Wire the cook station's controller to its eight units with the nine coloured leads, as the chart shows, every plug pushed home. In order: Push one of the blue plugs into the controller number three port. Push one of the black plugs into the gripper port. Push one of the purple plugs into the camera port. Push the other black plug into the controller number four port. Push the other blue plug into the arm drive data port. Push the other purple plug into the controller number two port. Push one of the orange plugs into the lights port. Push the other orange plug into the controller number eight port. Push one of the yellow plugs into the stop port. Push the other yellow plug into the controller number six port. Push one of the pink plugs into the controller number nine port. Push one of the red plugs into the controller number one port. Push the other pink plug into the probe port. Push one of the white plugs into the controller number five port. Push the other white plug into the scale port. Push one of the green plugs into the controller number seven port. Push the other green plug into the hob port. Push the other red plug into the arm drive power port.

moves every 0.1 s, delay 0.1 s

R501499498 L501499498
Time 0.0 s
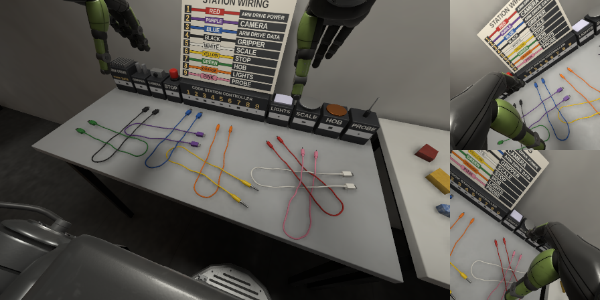C549 R531538329500600500532500595096t515488623i521606624m504606625r487607622l472604602e591515278 L448538349500600500467500406096t515512623i521394624m504394625r487393622l472396602e384513280 E519549

R501497498 L501496498
R501490499e499491500 L501489499e500491500
R500481499e499482501 L500481499e500483500
R500475498e499477500 L501475499e500478500
R501474498e498477500 L501474498e501478500
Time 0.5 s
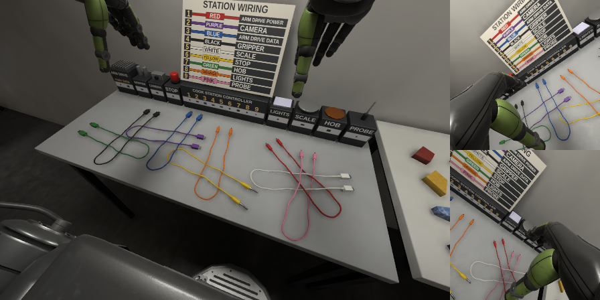C549 R531537329500600500532500595096t515488623i521606624m504606625r487607622l472604602e591516278 L448537349501600500467500406096t515512623i521394624m504394625r487393622l472396602e384514280 E519549

R501476498e499479500 L501476498e500479500
R501478498e499479500 L501478498e500479500
R500480499e500480500 L501479498e499480500
R501482499e501481501 L500482498e498482500
R501489498e501486501 L500488499e497487501
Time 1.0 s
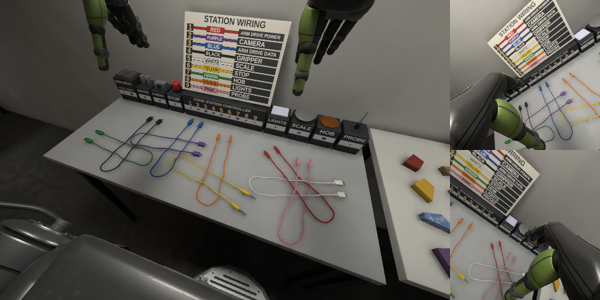C549 R531536329500600500532500595096t515488623i521606624m504606625r487607622l472604602e591515278 L448536349500600500467500406096t515512623i521394624m504394625r487393622l472396602e385513280 E519549

hold
hold
L501499498
hold
hold
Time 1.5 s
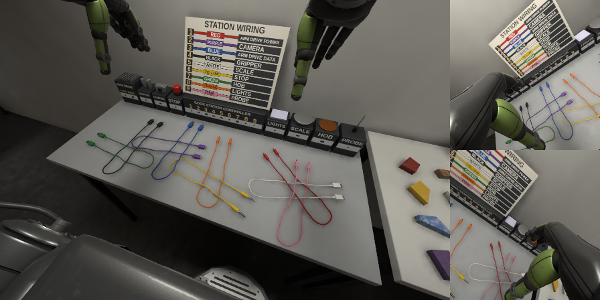C549 R531538328500600500532500595096t515488623i521606624m504606625r487607622l472604602e591515278 L448538349501600500467500406096t515512623i521394624m504394625r487393622l472396602e384513280 E519549

Lm500501500
Li498500500m500515500r500508501l500501501
Li496500500m500547485r500538496l502520507
Li495500500m501554465r502562471l505552498
Lm502540454r502552451l507562471
Li498500500m502516466r503525452l505539452
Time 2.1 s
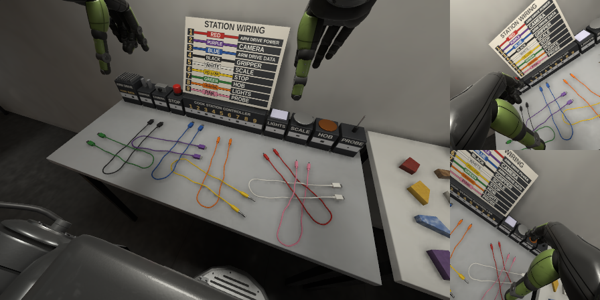C549 R531538328500600500532500595096t515488623i521606624m504606625r487607622l472604602e591515278 L448538349501600500467500406080t515512623i517394624m504440609r487435615l474422609e384513280 E519549

Ll502512464
Lm501501494l500499484
hold
Ll500499497 B501503500
Lr500499499l500500498 B506512499
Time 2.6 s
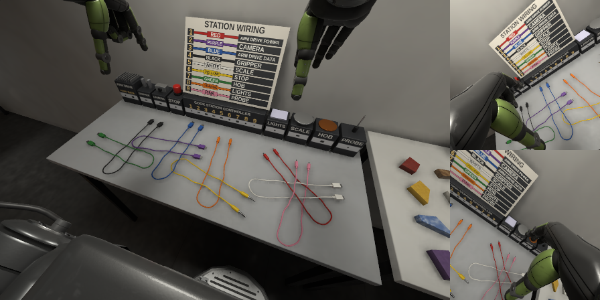C549 R531538328500600500532500595096t515488623i521606624m504606625r487607622l472604602e591515278 L448538349501600500467500406072t515512623i515395624m507456574r490460567l478461561e384513280 E519549

B512525498
B517537497
B520545496
B522548496
B521545496
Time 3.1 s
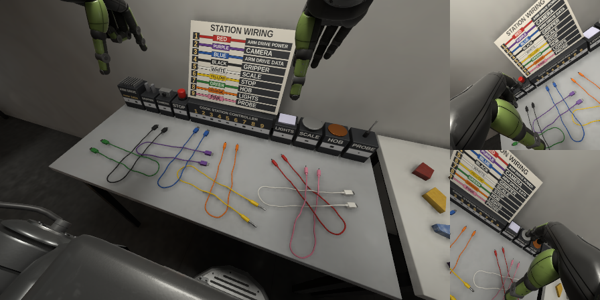C549 R531538329500600500532500595096t515488623i521606624m504606625r487607622l472604602e589515279 L448538350500600500467500406072t515512623i515394624m507456574r490460566l478461560e383514281 E519549

B518539497
B513530498
B507517499
hold
hold
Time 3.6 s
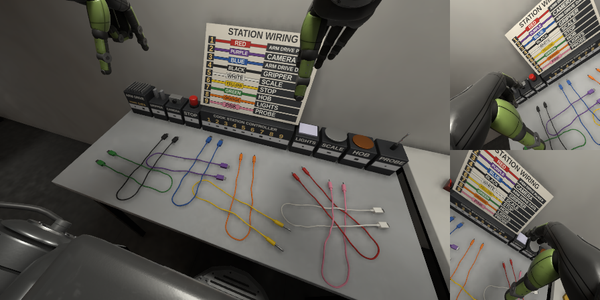C549 R533538327501600499532500595096t515488623i521606624m504606625r487607622l472604602e594515275 L449538348501600499467500406072t515512623i515394624m507456574r490460566l478461560e386512278 E519549

hold
hold
hold
hold
hold
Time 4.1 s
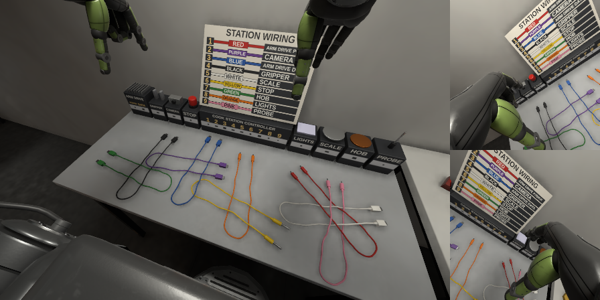C549 R531538329500600500532500595096t515488623i521606624m504606625r487607622l472604602e591515278 L448538349500600500467500406072t515512623i515394624m507456574r490460566l478461560e384513280 E519549

hold
hold
hold
E493501
E472503
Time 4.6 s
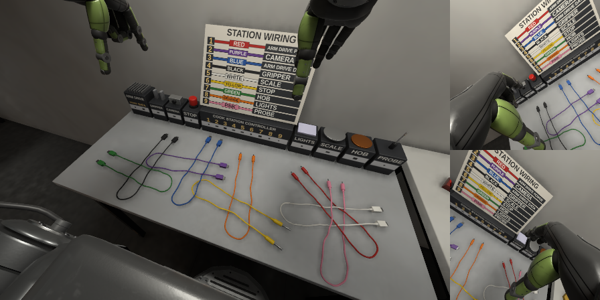C549 R532538328500600500532500595096t515488623i521606624m504606625r487607622l472604602e591515278 L448538349500600500467500406072t515512623i515394624m507456574r490460566l478461560e384513280 E519549

E446506
E429508
E433508
hold
hold
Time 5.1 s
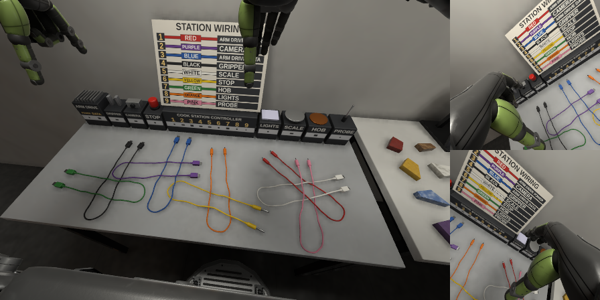C551 R506538334501600500507500600096t515488623i521606624m504606625r487607622l472604602e577514300 L421538333501600500492500400072t515512623i515394624m507456574r490460566l478461560e376512250 E504551

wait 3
L501499499
hold
hold
L500499499
L498498501502500501500
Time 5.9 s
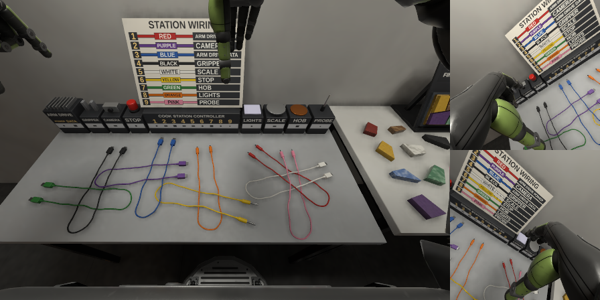C551 R499537334500600500500500600096t515488623i521606624m504606625r487607622l472604602e572514306 L413538327501600500499500400072t515512623i515394624m507456574r490460566l478461560e375512241 E500551

L495498503504501502500
L493497505506501503500
L490496507508501503500
L487496509509502504500e495510496
L485496510510502506500e495510496
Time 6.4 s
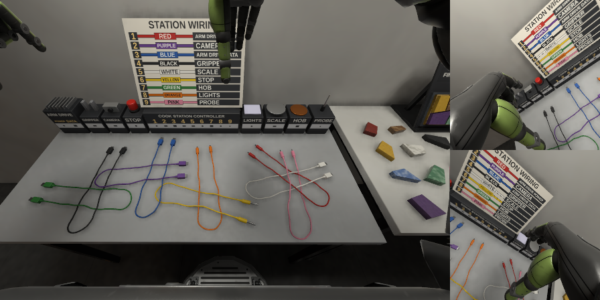C551 R499537334500600500500500600096t515488623i521606624m504606625r487607622l472604602e572514306 L410537330497600508498508400072t515512623i515394624m507456574r490460566l478461560e373516240 E500551

L483494512512502507500e494513496
L482493513514503508500e493517497
L481492514515503510500e492520497
L481491514516503511500e492521498
L482489515517504513500e492523499
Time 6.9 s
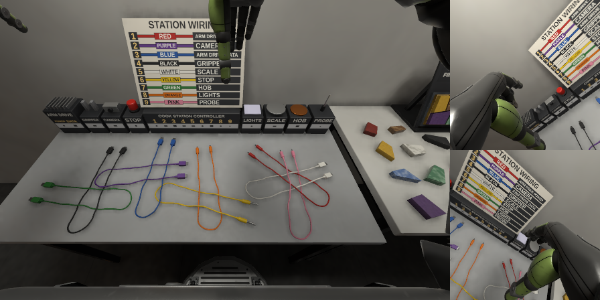C551 R499537334500600500500500600096t515488623i521606624m504606625r487607622l472604602e572514306 L399534339485594531490530405072t515512623i515394624m507456574r490460566l478461560e370523238 E500551

L483487515518505515500e493525501
L485486515519505516500e493528502
L488484515520505518500e494529505
L492482515521505520500e495530508
L497481514521506521500e496532510
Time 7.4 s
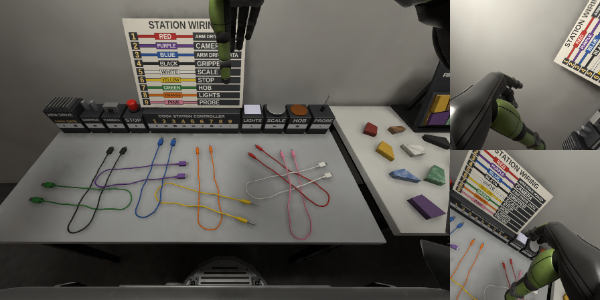C551 R499537334500600500500500600096t515488623i521606624m504606625r487607622l472604602e572514306 L389527349466571562470554422072t515512623i515394624m507456574r490460566l478461560e366537239 E500551

L503480513522506522500e497532513
L507480513522505522500e498531513
L511481515522506522500e500530518
L515486517522507521500e503529521
L522494520520509521500e504528522
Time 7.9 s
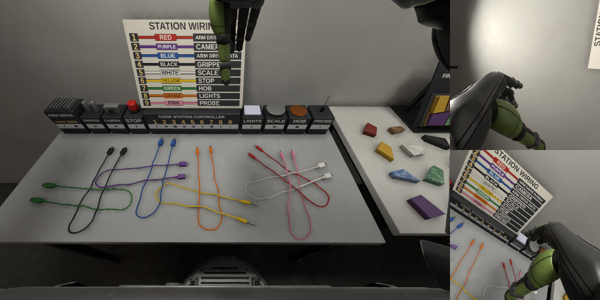C551 R499538334500600500500500600096t515488623i521606624m504606625r487607622l472604602e572515306 L390516358455524586439562451072t515512623i515394624m507456574r490460566l478461560e365553245 E500551

L529502522518510522500e505524522
L538509521516512523500e507520524
L549518520514515526500e509520526
L560527518512517528500
L568535514511519530500e512515529
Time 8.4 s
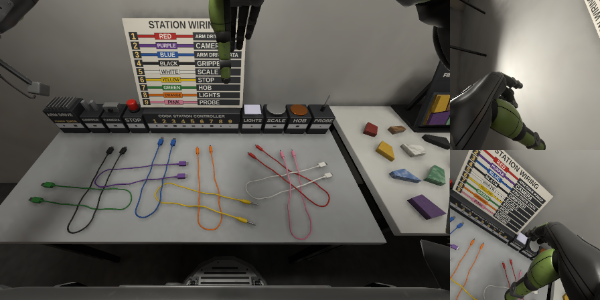C551 R499537334501600500500500600096t515488623i521606624m504606625r487607622l472604602e572514306 L410517370475478594409539485072t515512623i515394624m507456574r490460566l478461559e369565258 E500551

L574543509509521533500e513511529
L577554504507523536500e515508531
L576563498505523537500e516505531
L572571493504524539500e517502531
L566576488504524541500e519499532
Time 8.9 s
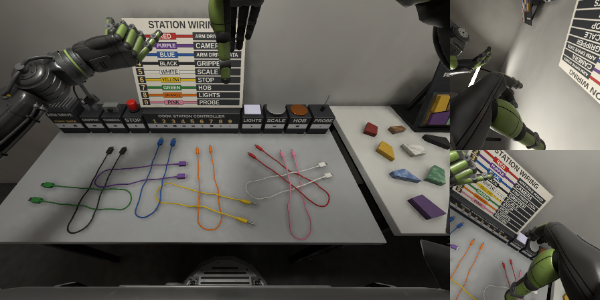C551 R499537334501600500500500600096t515488623i521606624m504606625r487607622l472604602e572514306 L452543373533464587406478526072t515512623i515394624m507456574r490460566l478461560e376570274 E500551

L558578484504524542500
L548576482505524542500
L536571481507523541500
L524567482508522541500e521485528
L511561485508521541500e521482526
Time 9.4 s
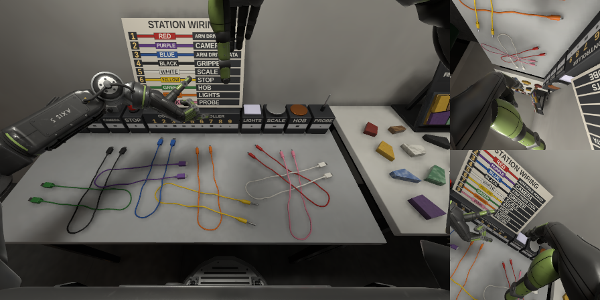C551 R499537334501600500500500600096t515488623i521606624m504606625r487607622l472604602e572514305 L482586363582502558466421551072t515512623i515394624m507456574r490460566l478461560e387569290 E500551

L499554489508519540500e522483524
L489547493508518539500e522482522
L481539498508517538500e520481519
L475529503508515536500e520481517
L471520507508513535500e521482516
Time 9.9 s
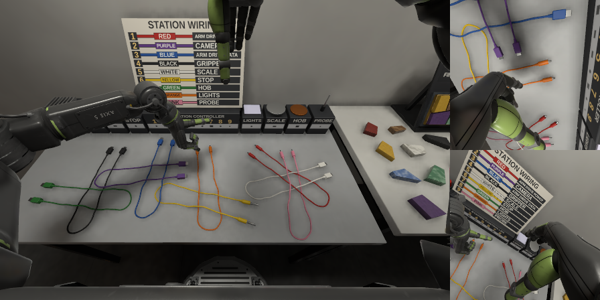C551 R499537334501600500500500600096t515488623i521606624m504606625r487607622l472604602e571514305 L479617358577556532546418534072t515512623i515394624m507456574r490460566l478461559e397559301 E500551

L469511511509512533500e520482514
L469505513509510531500e518484512
L470498514508508529500e516484509
L473494513507507526500e517486509
L476490512507506523500e514488507
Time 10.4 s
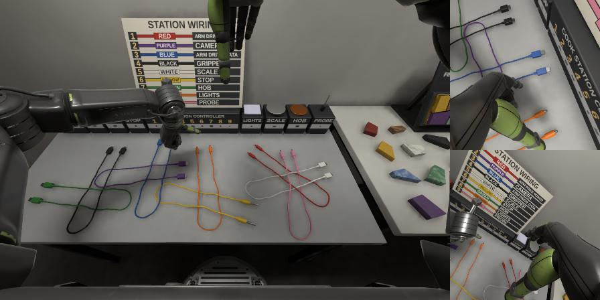C551 R499537334500600500500500600096t515488623i521606624m504606625r487607622l472604602e571514305 L460624364539587531590457507072t515512623i515394624m507456574r490460566l478461560e406550308 E500551

L478487512507504520500e513489506
L482487511506503517500
L485489508505503515500
L489489506504502512500
L493492504503501508500
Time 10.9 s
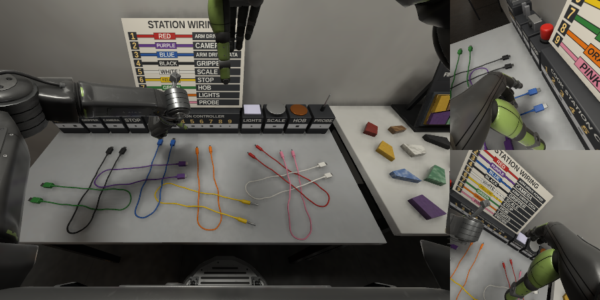C551 R499537334500600500500500600096t515488623i521606624m504606625r487607622l472604602e571514305 L447618372509591539600492496072t515512623i515394624m507456574r490460566l478461559e411543310 E500551

L496494502502501504500
hold
hold
L501499499
hold
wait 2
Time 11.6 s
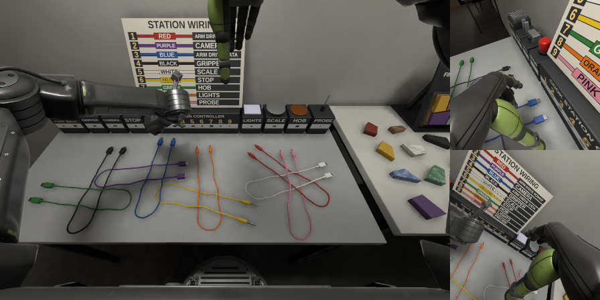C551 R499537334500600500500500600096t515488623i521606624m504606625r487607622l472604602e571514305 L444616373503591542600499494072t515512623i515394624m507456574r490460566l478461560e412542310 E500551

L501498499500500501500
L501498498
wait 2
L500498499
hold
L500499499t500491502i500509502
L500502499t500488502i500511502
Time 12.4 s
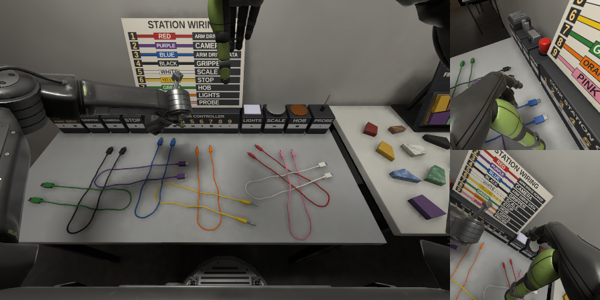C551 R499537334500600500500500600096t515488623i521606624m504606625r487607622l472604602e571514305 L445616373502591542600500494072t515512623i515394624m507456574r490460566l478461559e413542310 E500551

L500504499t500487501i500514501
L501506499t500490500i500511500
L501507499t500491499i500510499
L500508499t500490500i500510500
L500508499t500489500i500512500
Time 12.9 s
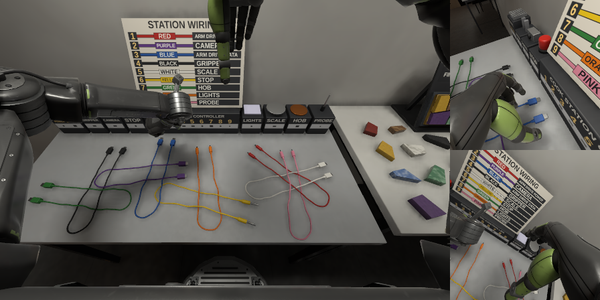C551 R499537334500600500500500600096t515488623i521606624m504606625r487607622l472604602e571514305 L445619373502591542600500494045t515495625i515414625m507456574r490460566l478461559e413544311 E500551

L500507499t500489500i500512500
L500507499t500491500i500511500
L500507500t500491500i500505500
L500507500t500500499i500502500
L500507499t501491498i501512497m500500499r500500499l501500499
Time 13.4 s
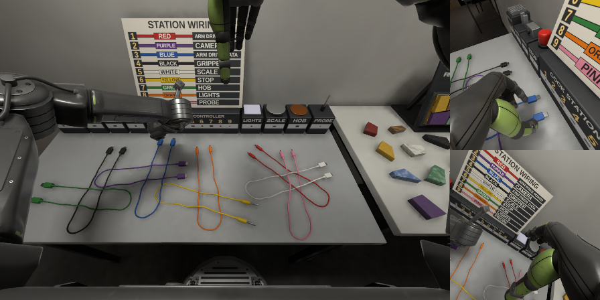C551 R499537334500600500500500600096t515488623i521606624m504606625r487607622l472604602e571514305 L444623373502591542600500494021t515479625i515430626m507456574r490460566l478461560e414547311 E500551

L500507499t500499500i500502500m499500500r500501500l501500500
L500507499t500491499i500507499m500500499r500500499l500500499
L500508499t499502501i499496501m500500501r500500501l500500501
L501508499t499500501i499496501
L501507500t500502501
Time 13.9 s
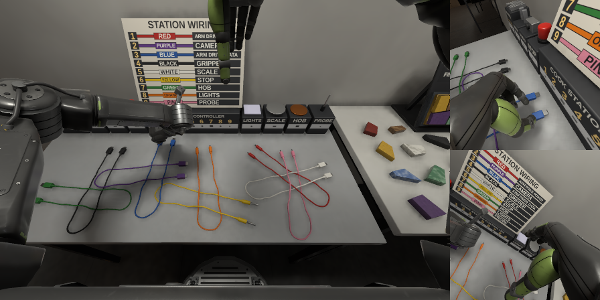C551 R499537334500600500500500600096t515488623i521606624m504606625r487607622l472604602e571514305 L444628373502591542600500494011t515473624i516437625m506456573r490460565l479461559e414549311 E500551

L500507500
L500507499i500499500
L500507499
L499507499
L499508499
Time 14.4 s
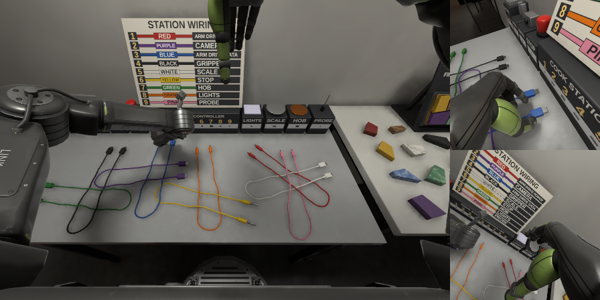C551 R499537334500600500500500600096t515488623i521606624m504606625r487607622l472604602e571514305 L444633374502591542600500494016t515475625i515432626m506456574r490460566l479461560e416552312 E500551

L500508499
L500507500
L500506500
L500505500
L500503499
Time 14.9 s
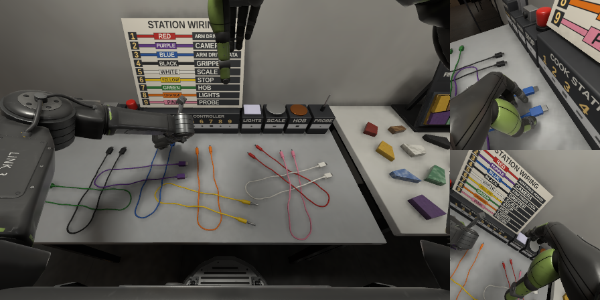C551 R499537334500600500500500600096t515488623i521606624m504606625r487607622l472604602e571514305 L444637374502591542600500494016t515475625i515432626m506456574r490460566l479461560e416555312 E500551

L501500499500499500500
L501499499
hold
hold
L499502502
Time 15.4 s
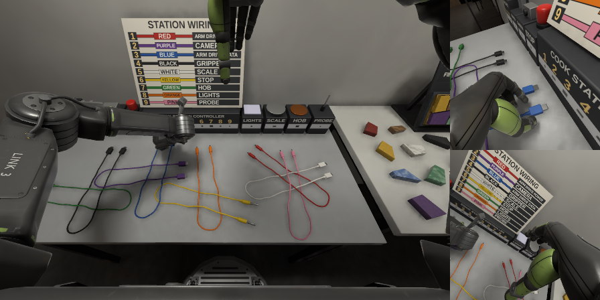C551 R499537334500600500500500600096t515488623i521606624m504606625r487607622l472604602e571514305 L444638374502591542600500495016t515475625i515432626m506456574r490460566l479461560e417556312 E500551

L498506505501500500500
L499511505
L500512503
L500510500
L500505500
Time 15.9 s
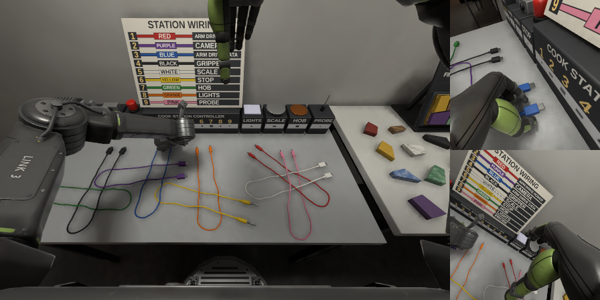C551 R499537334500600500500500600096t515488623i521606624m504606625r487607622l472604602e571514305 L443644376502591542600500495016t515475625i515432626m506456574r490460566l479461560e419559313 E500551

L500502499
hold
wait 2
L501500499
L501501499
hold
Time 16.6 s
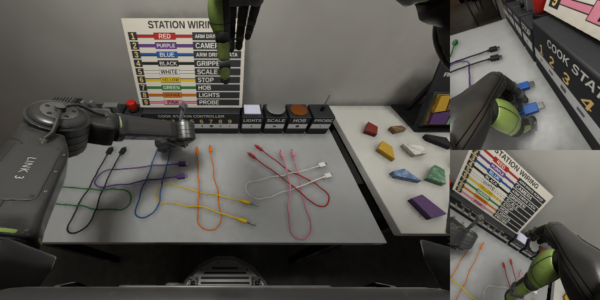C551 R499537334500600500500500600096t515488623i521606624m504606625r487607622l472604602e571514305 L443645377502590543600500495016t515475625i515432626m506456574r490460566l479461560e419560313 E500551

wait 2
L500498500t500494500i500506500
L501496500
Lt500494500i500506500
Lt500494500i501506500
L500498499t500495500i501506500
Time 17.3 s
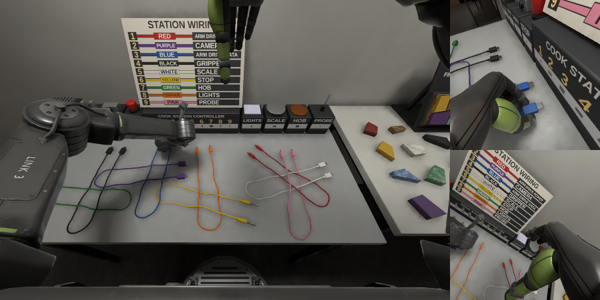C551 R499537334500600500500500600096t515488623i521606624m504606625r487607622l472604602e571514305 L443645377502590543600500495007t515469625i515437626m506456574r490460566l479461560e419560313 E500551

Lt500495498i501506498l500500499
L500496499t501487495i502513495m500500497r500500497l500500498
L500493499t502479492i503520492l501500497
L501484499t502478492i503521492m500500497r500500497
L502476499499499500500m500500497r500500497l501499497
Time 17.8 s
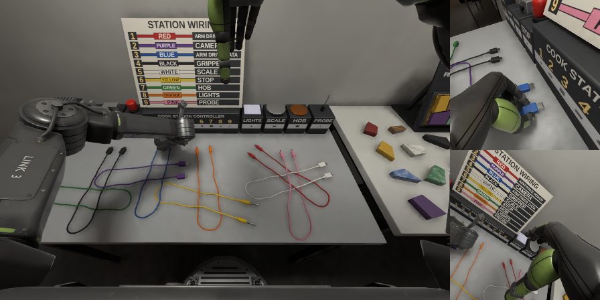C551 R499537334500600500500500600096t515488623i521606624m504606625r487607622l472604602e571514305 L443643377502590543600500495004t515467624i515440625m507456572r490460564l479461557e419559313 E500551

L505475500498497500500m500500497r500500497
L506480501497496500500i504521491m500500497r500500497l500500498
L505489500497497500500m500500497r500500497l500500498
hold
Lm500500497r500499497l500499498
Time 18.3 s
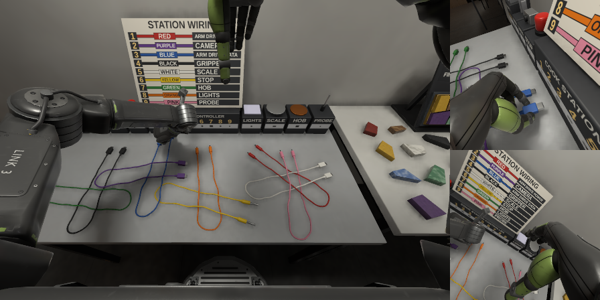C551 R499537334500600500500500600096t515488623i521606624m504606625r487607622l472604602e571514305 L445633377500592539600500500004t515467624i516440625m507456567r491460559l479460554e419554313 E500551

hold
Lt503478492m500500497l500499498
Lr499499499
hold
L500499501501500500500
L500498506501499500500m500499499r500498499l500499500
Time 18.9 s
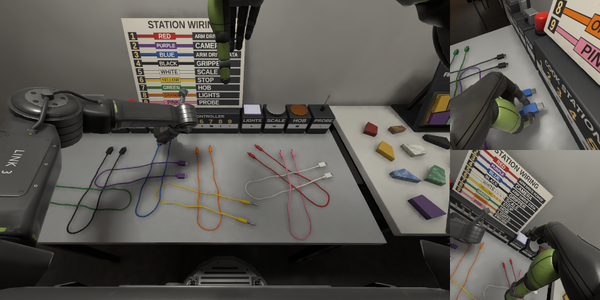C551 R499537334500600500500500600096t515488623i521606624m504606625r487607622l472604602e571514305 L445634377500592539600500499004t515467624i516440625m507456563r490459557l478459551e420554313 E500551

L500498509501499500500
L500499511502499500500
L500499511
L500499509
L500498507
